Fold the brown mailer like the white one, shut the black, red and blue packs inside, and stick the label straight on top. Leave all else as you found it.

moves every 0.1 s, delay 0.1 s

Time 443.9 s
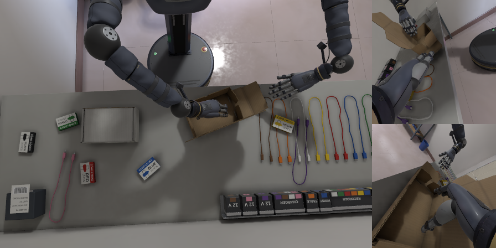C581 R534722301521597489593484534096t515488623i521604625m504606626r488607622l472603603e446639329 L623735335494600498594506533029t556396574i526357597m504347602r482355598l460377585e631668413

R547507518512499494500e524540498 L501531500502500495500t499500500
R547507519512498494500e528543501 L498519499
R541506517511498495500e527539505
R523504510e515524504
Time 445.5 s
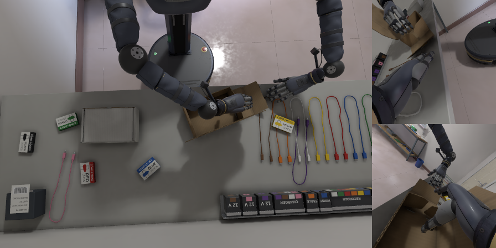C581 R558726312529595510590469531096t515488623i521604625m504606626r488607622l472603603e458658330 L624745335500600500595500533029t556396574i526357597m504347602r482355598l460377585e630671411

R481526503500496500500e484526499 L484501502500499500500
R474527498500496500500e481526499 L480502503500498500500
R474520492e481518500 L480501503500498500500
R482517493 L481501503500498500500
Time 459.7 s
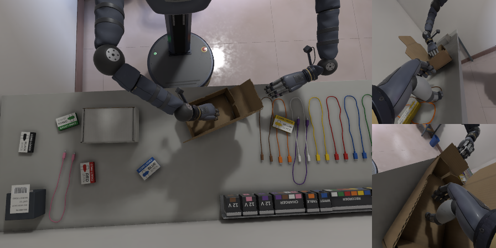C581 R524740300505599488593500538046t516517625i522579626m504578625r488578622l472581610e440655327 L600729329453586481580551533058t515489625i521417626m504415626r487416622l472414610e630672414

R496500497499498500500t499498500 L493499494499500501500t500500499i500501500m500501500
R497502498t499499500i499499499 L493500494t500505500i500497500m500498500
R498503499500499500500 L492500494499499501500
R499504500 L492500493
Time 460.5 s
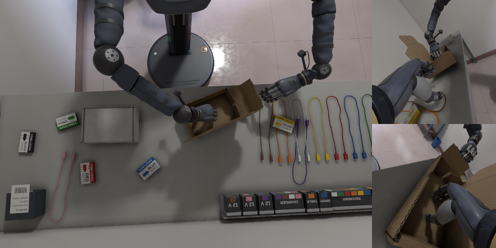C581 R523741299506599487592500540047t515516624i521578625m504578625r488578622l472581610e439656328 L594728324451585479578553533056t515489625i521418625m504417625r487417622l472415609e629675411

R499511499 L490500492499499502500
L482498489498499505500e495516498
L475497487497500508500e492524497
L472498486497500509500e490526496
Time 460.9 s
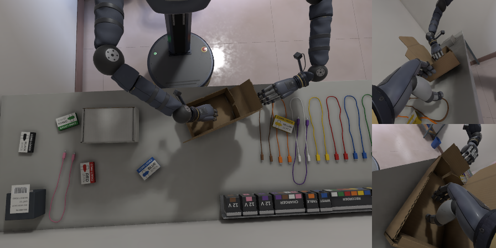C581 R523741299507599487592499540047t515515624i521577625m504578625r488578622l472581610e439656328 L588727320447582477575558532056t515489625i521418625m504417625r487417622l472415609e627681410

L473497486497500508500e489526495
Ri500501501 L473499487497500507500e488526494
L474502487497500506500e487525494
L476506488498500505500i500499500e486524493
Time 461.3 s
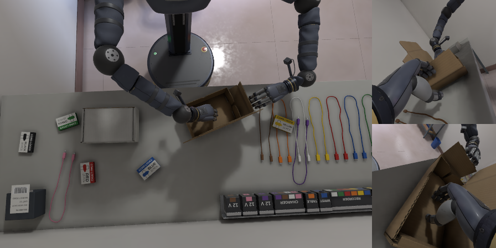C581 R523741299507599488592499540047t515515624i521577625m504578625r488578622l472581610e439656328 L576725315438574473568568529056t515489625i521418625m504417625r487417622l472415609e622691408

L477509488499500503500e485523493
Ri501502500 L478509488e487519492
Rt500502499 L478506487m500501500
L478504487501500498500
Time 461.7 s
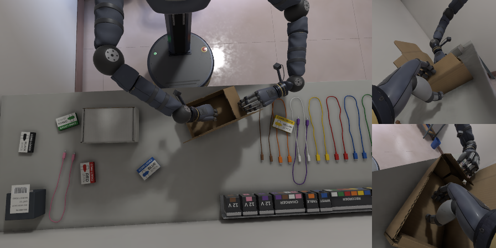C581 R523741299507599487592499540047t515516624i521577625m504578625r488578622l472581610e439657328 L565727310435571472565571528058t515489625i521417625m504415625r487417622l472415609e617699404

L478502487502500497500
Rt500501500 L480502488502500496500m499503500
Ri500502501 L483502490
Rt500501501 L491502494501500498500i500501500
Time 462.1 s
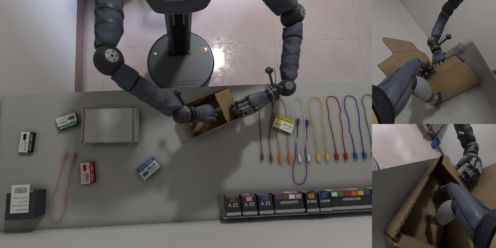C581 R523741299507599488592498540047t515516624i521577625m504578625r488578622l472581610e439657328 L557728306438574473568568529057t515489625i521417625m504417625r487417622l472415609e614701400

hold
hold
Lm501501500
L499503499501499497500t500498500i500502500r500505500l500505500
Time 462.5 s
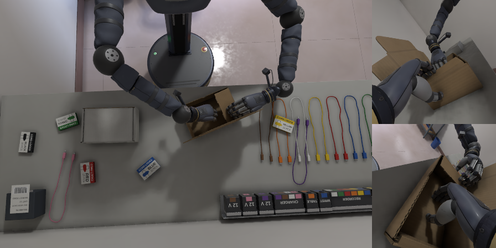C581 R523741299507599487592499540046t515517624i521577625m504578625r488578622l472581610e439656328 L556728306439574473568567529057t515489625i521417625m503417625r487417622l472415609e614700399

Rt501500500 L497504499502497490500t500492500i500504500m501502500r500506500l500506500
L495505499502496483500
L495505499502496480500t501493499i500504500m500503500r500503500l500503500
Rt501500500 L495506498502497480500t501494499i500504500m500503500r500503500l500503500
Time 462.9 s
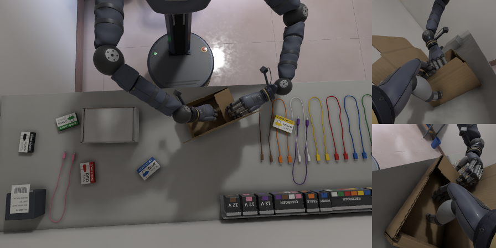C581 R523741299507599487592499540046t515516624i521577625m504578625r488578622l472581610e439657328 L555729306454584473577554533051t515485625i521420625m504419625r487422622l472420609e619694399

L496506497502497480500t501494499i500505500m500503500r500504500l500503500e508478490
Ri500503501 L497506497502497480500t501494500i500505500m500503500r500504500l500503500e506479488
Rt501499500 L498506497502498480500m500503500l500503500
L499506496501498481500t501494500i500503500m500503500r500503500l500503500
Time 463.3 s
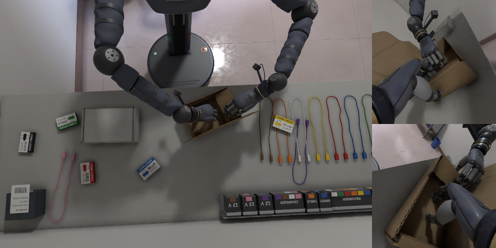C581 R523741299507599488592499540046t515516624i521577625m504578625r488578622l472581610e439657328 L555731306485595474589525538042t515481624i521425625m504423625r487427622l472425609e621686394

L499507496499498481500i500503500m500503500r500503500l500503500
L500507496497499481500t500494499i500504500m500503500r500503500l500503500
L500507496495500482500t499493499i500505500m500503500r500503500l500503500
L500506496492500484500t499492498i500505499m500503499
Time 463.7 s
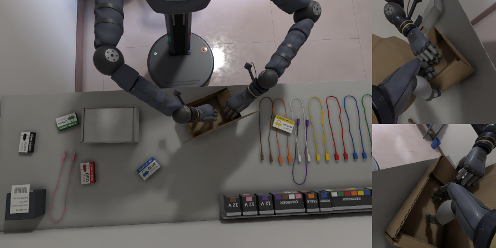C581 R523741299507599488592498540046t515516624i521577626m504578625r488578622l472581610e439657328 L555733305511595470592501539035t516478624i521428625m504427625r487430622l472428609e620684390

L502506496489500487500t499491498i500505499m500504499r500502500l500502500
Ri500504500 L502505495487500489500t499490498i500505499r500502500l500502500
L502505495487501492500t499489498m500503500
L502504495487501494500t499489498i500505499m500502500r500502500l500502500
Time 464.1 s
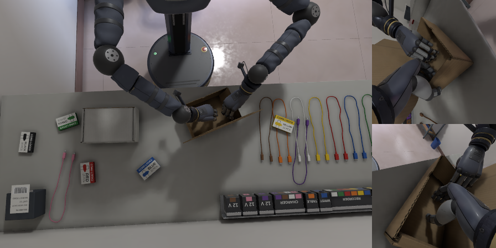C581 R523741299507599488592498540047t515516624i521577625m504578625r488578622l472581610e439657328 L556734304526586457591493540029t517475623i521432625m504430624r487432622l472430609e620686391

Rt501499501 L502505496486501496500t499488498m500502500
Ri501504501 L502506496485501499500t499487497i499506499m500503500r500502500l500502500
L502506497484500504500t499486497i499507499
L503507497485500508500t500485496i499508498m500503499
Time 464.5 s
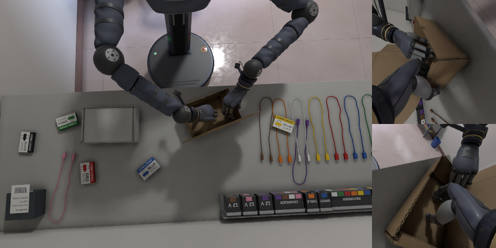C581 R523741299506599487592499539046t515517625i520578625m504578625r488578622l472581610e439656328 L556735303528575440591498540025t515473623i521433624m504433624r487434622l472432610e621689398

Rt501498500i502504501 L503510497488500509500t501487497i500507499m500501500r500501500l501501500
L502514497493500506500t502490498i500505499
L501519496499500499500t504493499m500499501
L501524496504500492500t506486497i500507499m500501500
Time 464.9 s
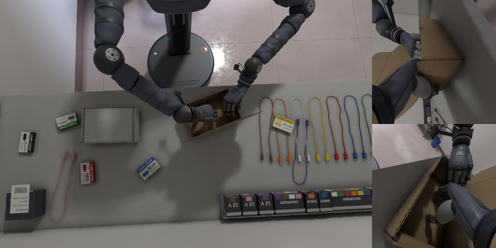C581 R523741299507599487592499539047t515516625i520577625m504578625r488578622l472581610e439656328 L557737303521567429591513540022t511472623i521434624m504435624r487436622l473433610e620693404

Ri503505501 L502524497507500488500t505479494i500509498m500503499
L503524498506500487500t506476493i500510498m500505499r500501500l500501500
L504520498504500489500t507476492i500509497m500505498r500503500l500503500
L504515498502500492500t508476492i499508498m500504499l500504500
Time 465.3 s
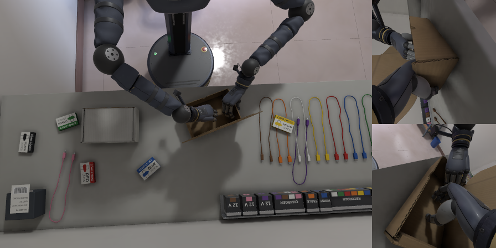C581 R523741299507599487592499539048t515515625i521578626m504578625r488578622l472581610e439657328 L557739303531569435592496540013t510469622i521442623m504438624r487436622l473434609e619692398

L503509497t508476491i499507497m500504499r500504500l500504500
L502504498498501499500t508476491i499508497
R498512500i501501500 L502502498497501501500t508475491i500509497m500503500r500503500l500502500
L502501497t508474490i500511497m500503500l500502500
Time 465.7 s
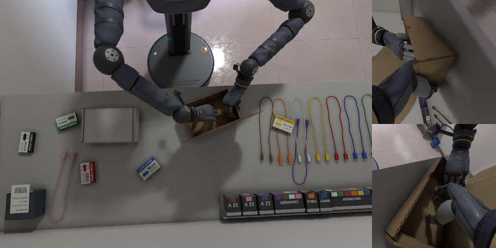C581 R523741299507599487592498539049t515515625i522580626m504578625r488578622l472581610e439657328 L558739304535569436591492541007t511464622i520442623m504442623r487441622l473439609e620691398

Ri501500500 Lt507473489i500512496m500504499r500502500l500502500
L501503497t507472487i499515494m500506498r500503500l500503500
Ri501499500 L501504497t506471487i499516494m500507498r500503500l500503500
Rt500501500i501498500 Lt506469486
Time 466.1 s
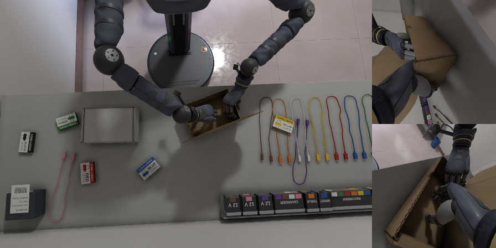C581 R523741299507599487592499539049t515515624i522581625m504578625r488578622l472581610e439656328 L559739304535568436591492541005t511463622i521444624m504443623r487443622l472441610e620692398

L500504497t507468485i499515494
Ri500497501 Lt507467484i499515493m500506497r501506498
Ri500496501 Lt507466483
L501507497t508465482i499516492r501504498
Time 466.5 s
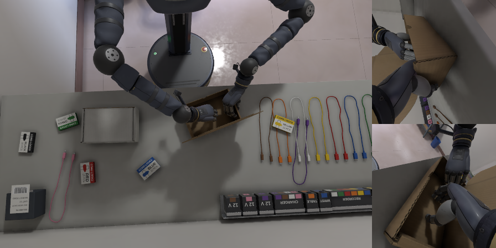C581 R523741299507599487592499539049t515515624i521580626m504578625r488578622l472581610e439656328 L558739304535568436591492541004t511464623i522445624m504445623r488445622l472443609e619692398

Ri500496500 L501513497r500502499
L501519498
Rt501502500i501496500 L501525498i500515493r500504498
Ri501495500 L502529497t510465482
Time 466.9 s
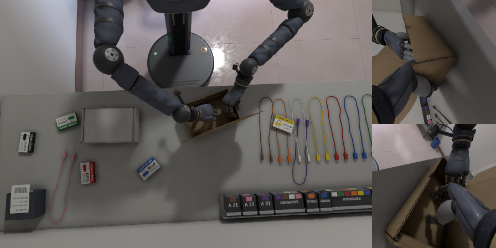C581 R523741300507599487592499539049t514515624i520579626m504578625r488578622l472581610e439657328 L558739304535569436591493542003t509464623i520446623m504445623r487446621l472443609e619692398

Rt501503500
hold
Ri502495500 L503528497
Ri502494500 Lt511464482
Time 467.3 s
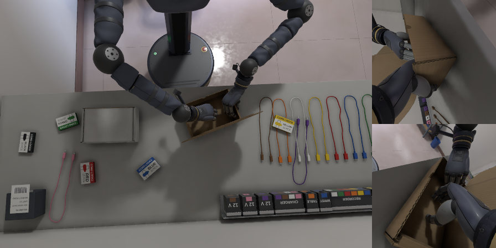C581 R523741300507599487592499539049t514515624i520579626m504578625r488578622l472581610e439657328 L558739304534569437591493541003t508465623i520446623m504446623r487446621l472443609e619692398

Rt502504500
hold
hold
hold
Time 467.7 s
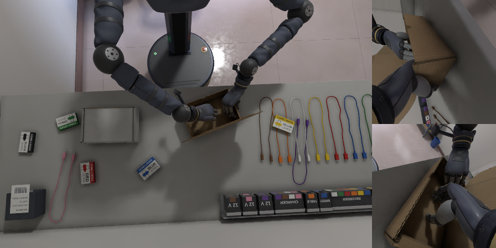C581 R523741300507599486592499539048t515516625i521579626m504578625r488578622l472581610e439657328 L558740304534569437591493541003t508465623i520446623m504446623r487446621l472443609e619692398

Rt501503499i502493499
hold
hold
hold
